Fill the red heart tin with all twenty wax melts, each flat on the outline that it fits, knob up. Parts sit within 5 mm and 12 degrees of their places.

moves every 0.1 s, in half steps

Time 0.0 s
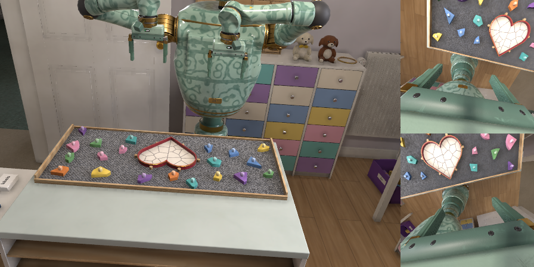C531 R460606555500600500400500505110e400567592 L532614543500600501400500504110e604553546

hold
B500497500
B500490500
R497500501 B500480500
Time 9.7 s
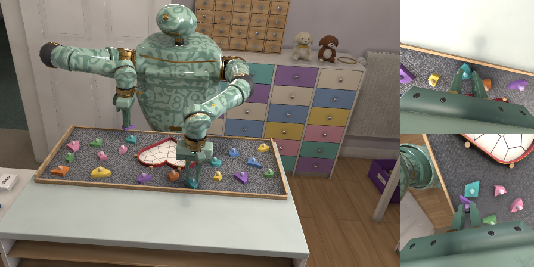C531 R442668539499600500504500400013e373606556 L504674468500600501400500505021e546615527

R610502484499396497500
R610504484499394497500
R609504482499394497500
R611506483499394497500
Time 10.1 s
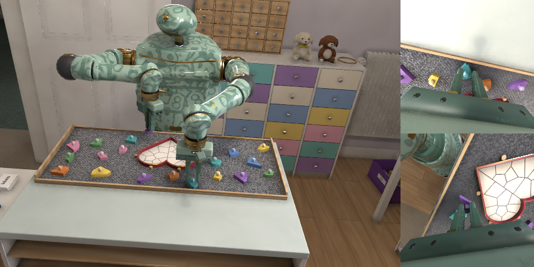C531 R465668535499600500573501431013e394611540 L504674468500600501400500505021e546615527

R606506484499398497500
R588506488499416497500
R563506490498440499500
R533504494498468499500
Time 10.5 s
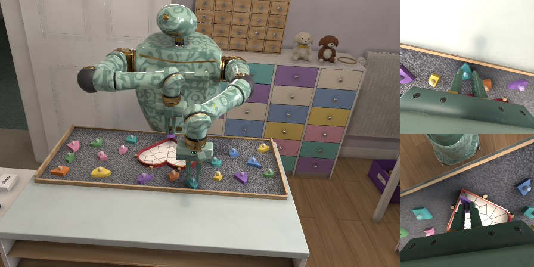C531 R484670532499600501599501486013e412619533 L504674468500600501400500505021e546615527

hold
hold
R497500501498500499500
hold
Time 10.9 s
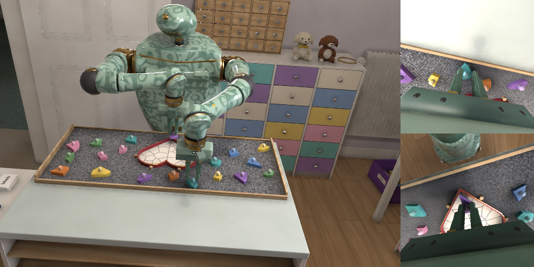C531 R485670531500600500600500491013e413620533 L504674468500600501400500505021e546615527

R500498500
R500500500 L499500502
R500514500 L500510509
R500530500499500502500 L499522518
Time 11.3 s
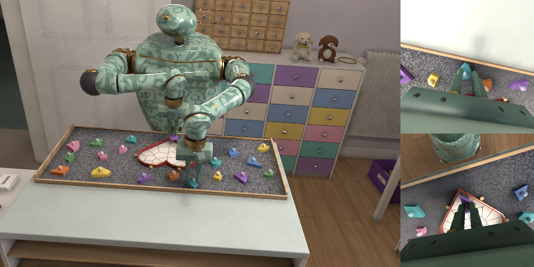C531 R485672531500600500600500491013e413621533 L504675469500600501400500505021e547615527

R500534500 L501526519
R502528501 L501524514
R501520503 L500514509
R500512504498500499500
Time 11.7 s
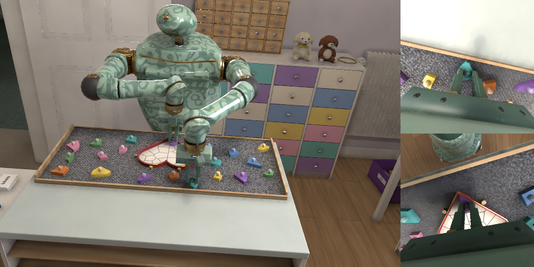C531 R485678531499600499600501491013e414625533 L504680471500600501400500505021e550616527

R500506504
hold
hold
R500498500500500500510 L500498500500500500489
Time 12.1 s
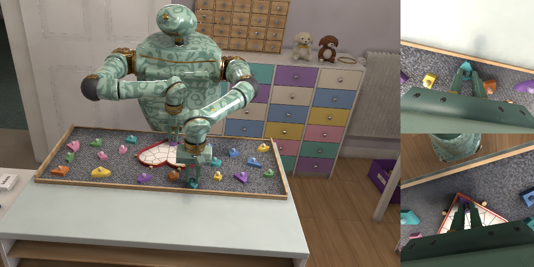C531 R485678531499600499600500491013e414626533 L504680471500600501400500505020e550616527

R500498500500500500507
hold
hold
R501494503 L501494503500500500496
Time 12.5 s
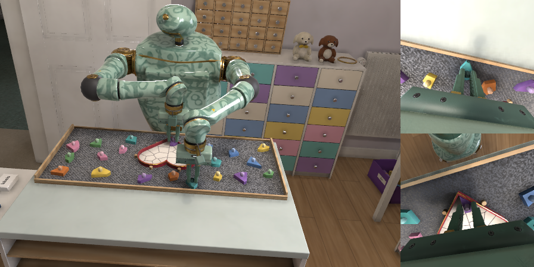C531 R485678531499600499600500491020e414626533 L504679471500600501400500505013e550616527

R501472503 L499470502
R497452501502500501500 L499446502500504500500
R480460495 L493448508500520500500
R460482489 L485466514500540500500e496482502
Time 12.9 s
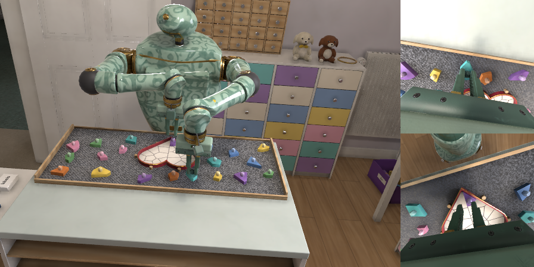C531 R483671531499600499600501491020e412620533 L503671472500600501401499515013e550612527

R434496479 L476482521500566500500e500494500
R415498472 L468490528500586500500e500502500
R407496470 L466494531500594500500e499510497
R407496470 L466494531500596500500e497510498
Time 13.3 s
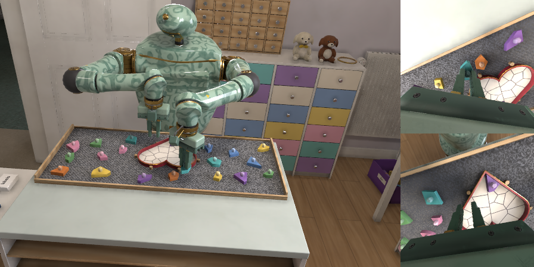C531 R465670525500600500600500491020e397622538 L497669478500600501429499570013e550612527

R407498470 L467496530500596500500
R408496468 L465496529500594500500
R407498470 L466498531500594500500
R407500470 L466498531500596500500
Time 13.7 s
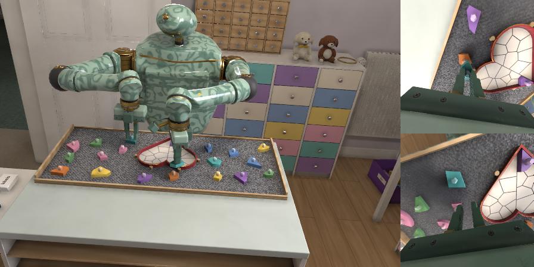C531 R445670519500600500600500491020e381624547 L490668484500600501491499600013e549615527

R407500470 L467500530500596500500
R407500470 L467500530501594498500
R407502470 L467502530500594500500
R407502470 L464502530500596500500
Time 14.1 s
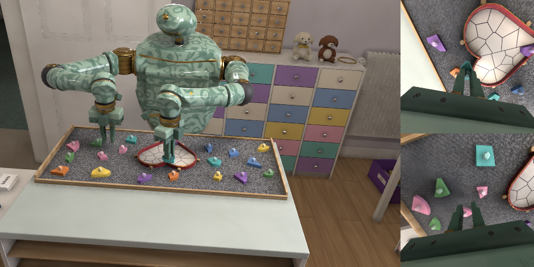C531 R424671513500600500600501491020e370626556 L483668491500600501558499582013e546620526

R408504471 L466504531500596500500
R407504470 L467504530500596500500
R407504470 L467504530500594500500
R411504470 L467504530500592500500
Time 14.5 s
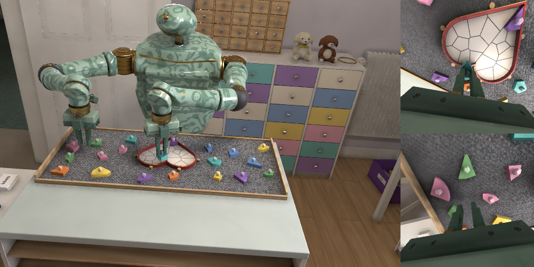C531 R404672507499600500600501491020e364629563 L475669497500600501597499525013e542626526

R428508477 L473504524500576500500
R447510484 L481506517500554500500
R473506491 L491504511500530500500
hold
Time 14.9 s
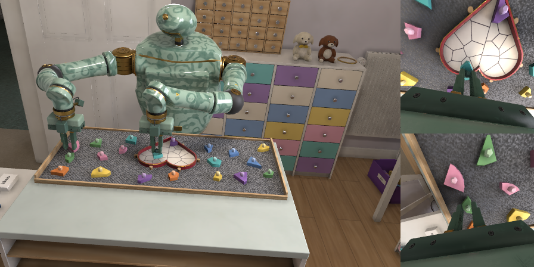C531 R395673504499600501600501491020e362630566 L472670500500600500599500490013e538630527

R500498500498500499500
R502498501 L500498500
hold
R500500500
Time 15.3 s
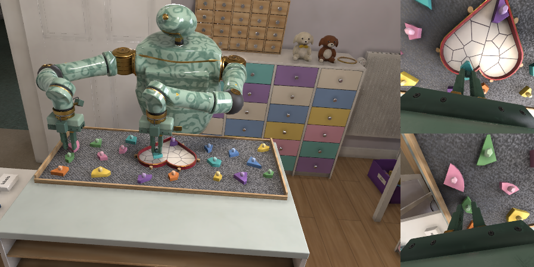C531 R395673504500600500600500491020e362630567 L472670500500600501600500490013e538630527

R498512492 L501504503
R497524485 L498510503500502500500
R497528485 L498518503
R497522489 L499522502
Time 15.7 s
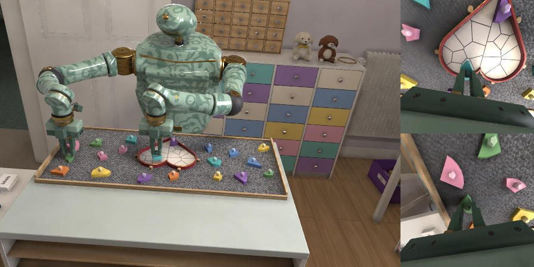C531 R394678501500600500600500491020e363633565 L471673501500600501599500489013e538631527

R500512496 L502524501
L502524501
L501520498
L501512498
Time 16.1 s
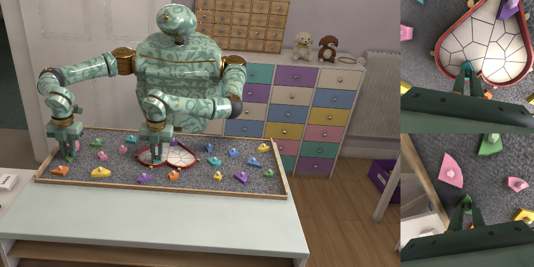C531 R394679500500600500600500491020e363634565 L472678500500600501599500489013e538635527

hold
hold
hold
R500500500500500500489 L500500500500500500510
L500500500500500500507
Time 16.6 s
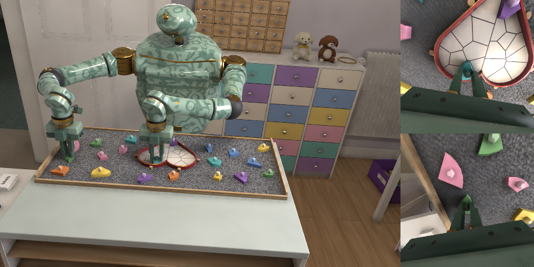C531 R394679500500600500600500491013e363634565 L472678500500600501599500489023e538636527

hold
hold
R501484503 L501484503
R501456503 L499458502
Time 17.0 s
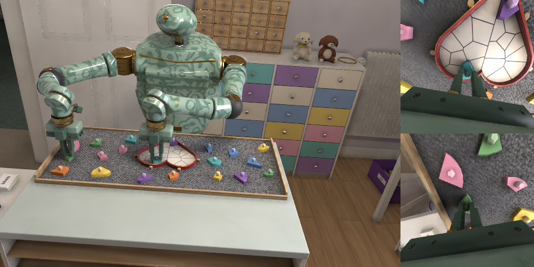C531 R394677500500600500600500491013e363633565 L472676500500600501599500489020e538635527

R511442501499510502500 L508450498499490502500
R534454501501526503500 L526470492500470500500
R564472500502548501500 L548490484502444501500
R590484500501570498500 L567496476500422500500
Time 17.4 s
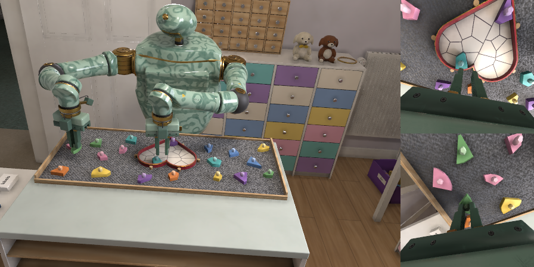C531 R403669500499600500594501466013e366627561 L478671497500600501598500519020e543629526

R605490502500584500500 L579494474500408500500
R609492502500588500500 L582494473500404500500
R610494501500588500500 L582498473500402500500
R609496502501588498500 L580500472500402500500
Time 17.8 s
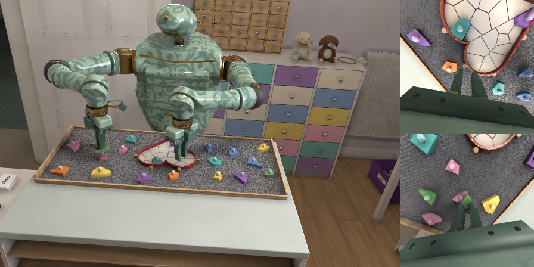C531 R426668499498600500555501416013e375620552 L496671491500600501562500579020e557623527

R609498502501588498500 L580500472500402500500
R609502502498588499500 L582502473500404500500
R609504502498588499500 L582504473501404498500
R609506502500588500500 L582506473501402498500
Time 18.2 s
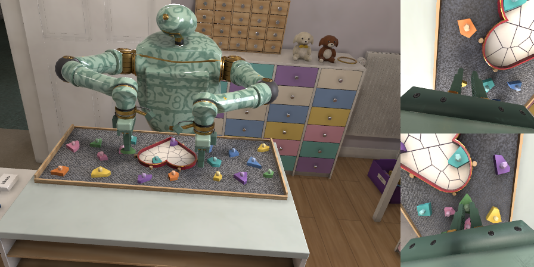C531 R449668499499600500493500400013e390613542 L513671484500600501495499600020e568619529

R596506502501578498500 L572506474500414500500
R575506501499560497500 L557510482500432500500
R546504503498538499500 L535510488500458500500
R520500502500518500500 L512504495500482500500
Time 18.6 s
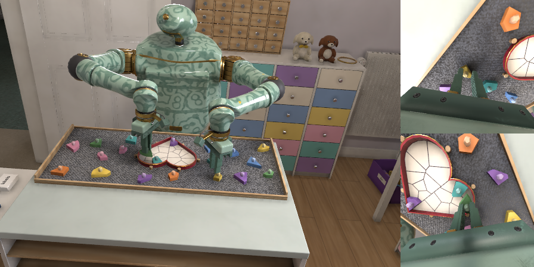C531 R463670499499600500456499410013e403609538 L523674480499600501453499589020e574618531

hold
hold
hold
hold
R499516502 L508512507
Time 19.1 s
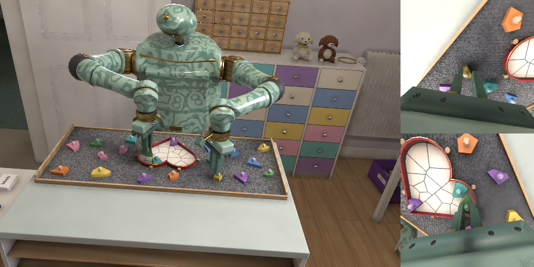C531 R463670499499600500455500411013e404609537 L523674480500600501453499588020e574618531

R499532502497500501500 L515524511498500499500
R499536502 L516528509
R500528500 L510524506
R503518495 L504514505
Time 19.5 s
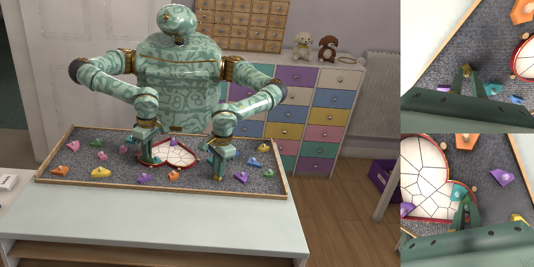C531 R463677499499600499455499410013e403612537 L526679481500600500453500588020e578621532

R505512491
R504506493 L501498503
hold
hold
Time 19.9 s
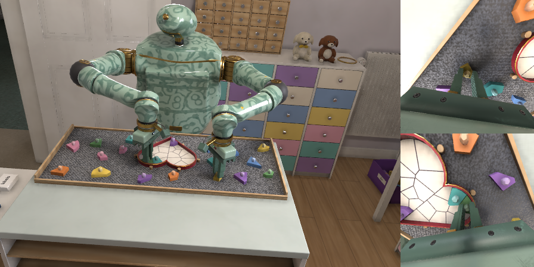C531 R464678497499600499455499410013e404614536 L526680482500600500453500588020e578621533

hold
R499498502500500500510 L500500500500500500489
R499498502500500500507
L499498502
R502498501
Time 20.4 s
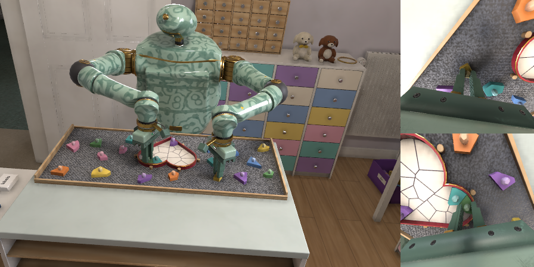C531 R464678497499600499455499410020e404614536 L526680481500600501453499588013e578621533

R502484501 L499482502
R500458500 L502456501
R499452497501494498500 L495444509500510500500
R499472493501482498500 L483456522500528500500
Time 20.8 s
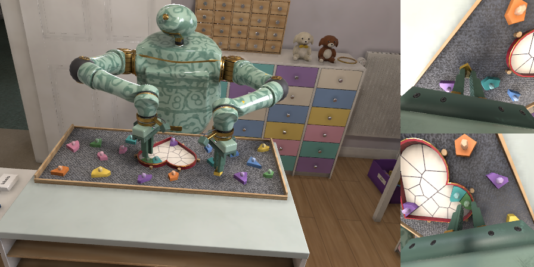C531 R464672497499600499457499410020e404610537 L526672482500600500455500589013e578617533

R502494485500468500500 L467474538500552500500
R503500474500454500500 L453484554500576500500
R503500470500446500500 L446488566501590498500
R503500470500442500500 L443492571503594499500
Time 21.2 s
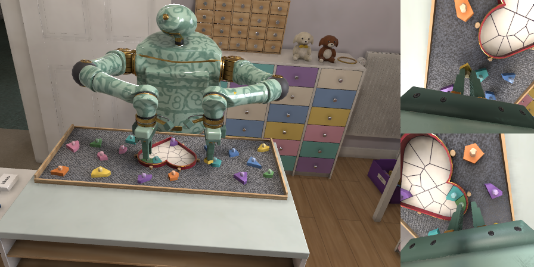C531 R464671492499600500486500401020e407614535 L517668493500600500505500600013e578617533

R503500470499442502500 L442496570502594501500
R504500468497442501500 L443498569502592501500
R504500468498444499500 L444500567500592500500
R502500469498444499500 L443502569500592500500
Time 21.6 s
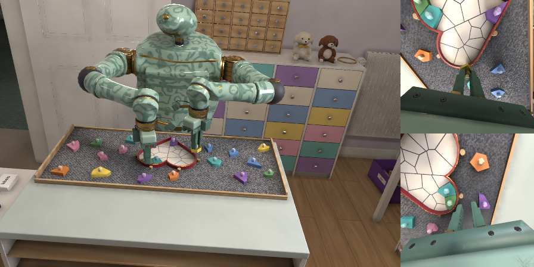C531 R465671485499600500529500404020e412619534 L505668508500600501568500574013e574620531

R502502469500442500500 L443506569500594500500
R503502470500442500500 L443506569502594501500
R504506472498450499500 L449508561503582499500e457532487
R503508479497460501500 L461506549500564500500
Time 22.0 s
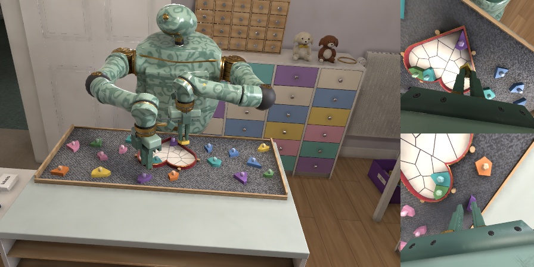C531 R465672478499600500564501423020e419623532 L494669522500600501599499516013e566626528

R501508487497474501500 L475506532500540500500
L490502513500516500500
R502500501500498500500
hold
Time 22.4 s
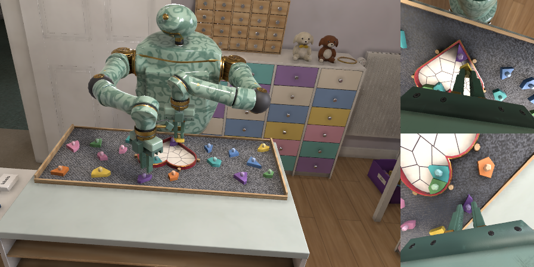C531 R465673476499600500573501431020e421625532 L491670526500600501600500498013e562628528

L500498500500500500500
hold
hold
R493510496 L501516503
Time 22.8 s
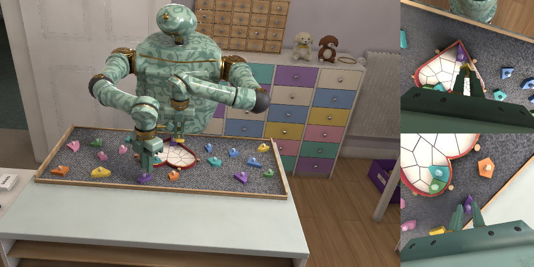C531 R465673476499600500573501431020e421625532 L491670526500600501600500498013e562628528

R487524490 L501532503499500502500
R488528489 L499536502
R492522491 L500528500
R498512496 L500520504
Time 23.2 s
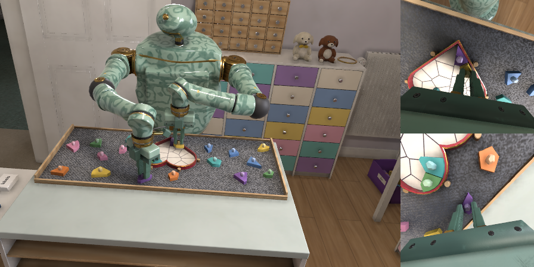C531 R463679474499600500573501431020e421628532 L491677526500600501600500498013e563633528

R498504499 L500512504
L500506504
hold
hold
hold
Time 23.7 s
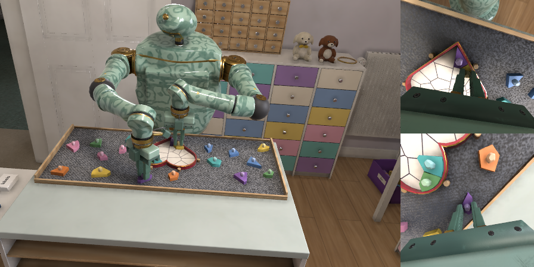C531 R463679474499600500573501431020e421628532 L491678527500600501600500498013e563635528

R501498503500500500489 L500498500500500500510
L500498500500500500507
hold
hold
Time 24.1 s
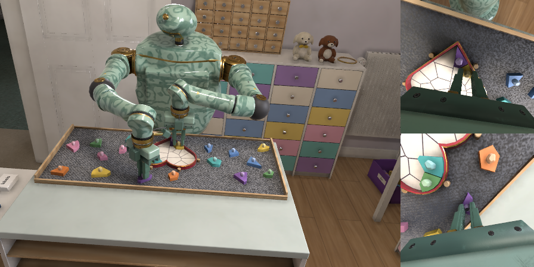C531 R463679474499600500573501431013e421628532 L491678527500600501600500498020e563635528

R500484500 L501484503
R500456500 L501458503
R505444507498510499500 L511452497500498500500
R512454519500528500500 L532472488500492500500
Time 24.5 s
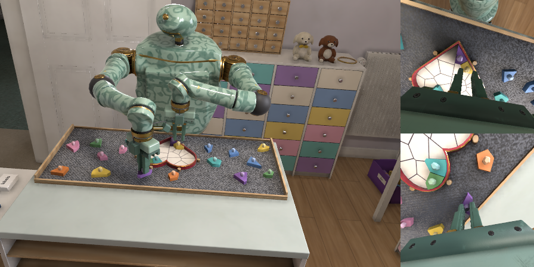C531 R463672474499600499571500430013e421624532 L491672526500600501600500498020e564629528

R522472533500552500500 L562490476500486500500
R536484546500576500500 L591496462500482500500e577506526
R542490556500590500500 L607496457501478498500e584508534
R543492559502596501500 L612496458501476498500
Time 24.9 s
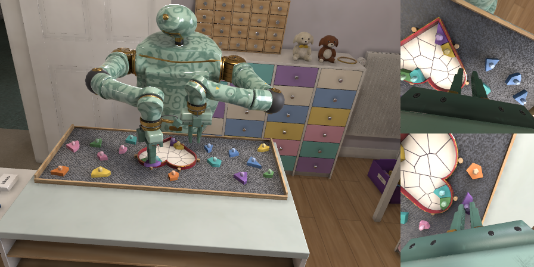C531 R470668483499600498528499404013e418618533 L508671519500600501599500511020e579629533

R542494560503596499500 L611496455500476500500
R543496561501596498500 L611500455500478500500
R544498560501596498500e511450509 L611500455499478497500
R544500560503594499500 L611500455499476497500
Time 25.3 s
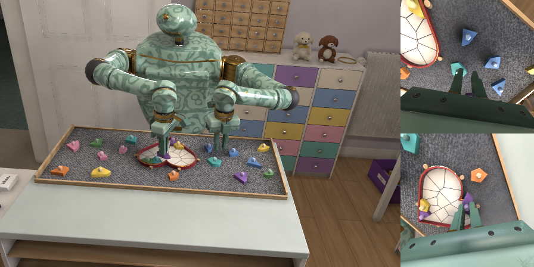C531 R480667495499600499459498409013e419609534 L532670508499600501596500528020e595630542

R543502559503594499500 L610500457498476499500
R543504559500596500500 L610502457500478500500
R543504559500596500500 L610504457500478500500
R543504559501594498500 L611506455499476497500
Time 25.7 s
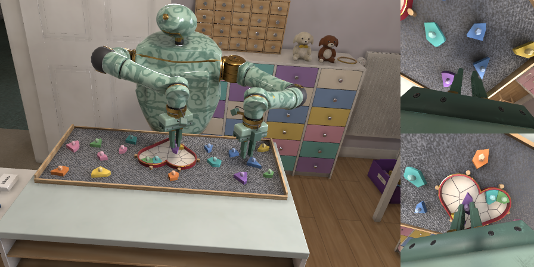C531 R489668507499600499410499457013e425599537 L555671498499600501590500543020e604631550

R538506551501584498500 L597508459499478497500
R527506541500566500500 L575510469498484499500
R517504526500542500500 L546510480498490499500
R506502513500520500500 L518504492
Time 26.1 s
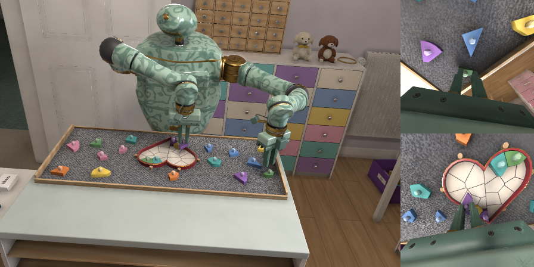C531 R495669515499600499400499504013e431592540 L571673490499600501584500554020e606632553

hold
hold
R500498500
hold
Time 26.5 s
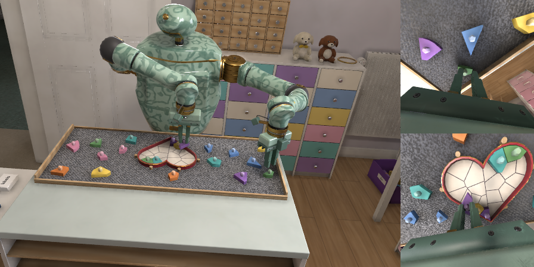C531 R496670516499600499400499507013e432592540 L572673490500600501584500555020e606632553

R500502500
R500516500 L499506495
R500530500501500498500 L499514490
R500534500 L502526488
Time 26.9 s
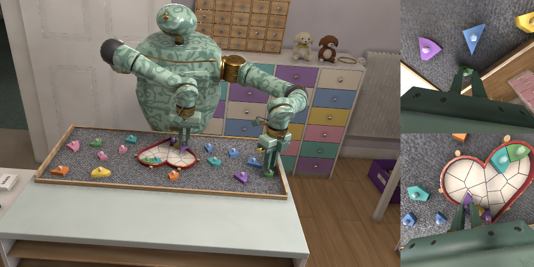C531 R496673516499600500400499507013e432594539 L572675489500600501584500555020e605633552

R499528502 L506530490
R500518504 L505520496
R501510505 L500506500
R501504503
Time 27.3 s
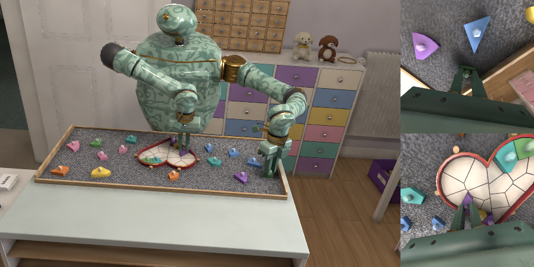C531 R496678516500600500400500507013e432597538 L572679487500600501584500555020e605635552

hold
hold
hold
R499500502500500500510 L502498501500500500489
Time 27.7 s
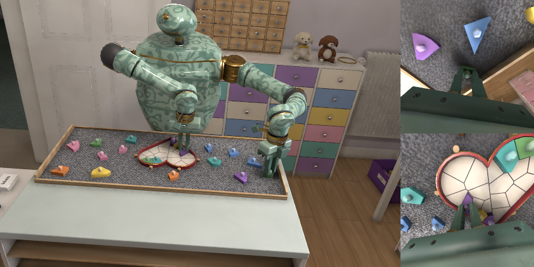C531 R496678516500600500400500507014e432597538 L572680487500600501584500555018e605635552

R499500502500500500507
hold
R500498500
R500484500 L499484502
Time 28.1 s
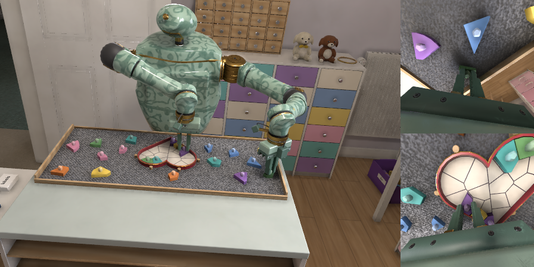C531 R496678516500600500400500507020e432597538 L572679487500600501584500555013e605635552

R500458500 L499456502
R487452502499496502500 L484444507500496500500
R467470506499486502500 L462454515500490500500
R439490507500476500500e442488504 L431474525500480500500
